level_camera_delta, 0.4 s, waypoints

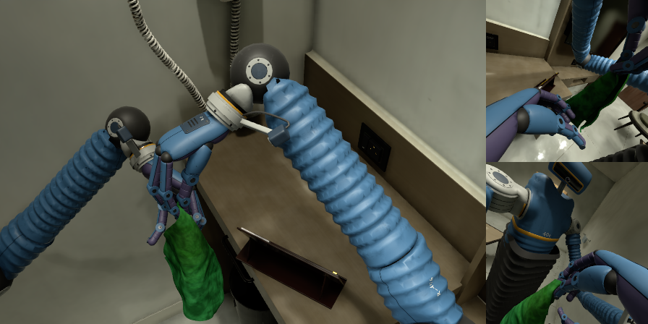R -119 543 449, -20 93 -32, -90 -30 -31, 0, tips 15 35 144, 25 47 143, 6 46 142, -10 42 137. L -170 677 491, -7 40 -91, -97 -25 -4, 36, tips 15 -16 144, 23 -67 142, 6 -67 142, -10 -68 137. Camera 846, -3 71 71, 100 5 0

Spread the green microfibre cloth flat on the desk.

R500500500t501517498i496489495m500495497r500500500 L500510471t500500500i500500500m500500500r500500500
